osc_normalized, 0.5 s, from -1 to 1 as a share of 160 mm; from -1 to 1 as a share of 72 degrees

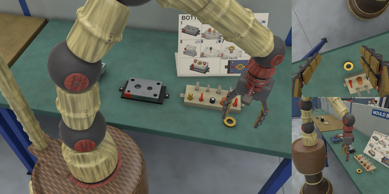R 413 -328 1094, -1 0 -100, -12 99 0, 89. Base. Camera -203 -402 1807, 53 40 -75, 59 -81 -2

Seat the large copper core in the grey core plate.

[0.391, 0.223, -0.217, 0.004, -0.001, 0.072, 0.41, 0.000, 0.000, 0.000]
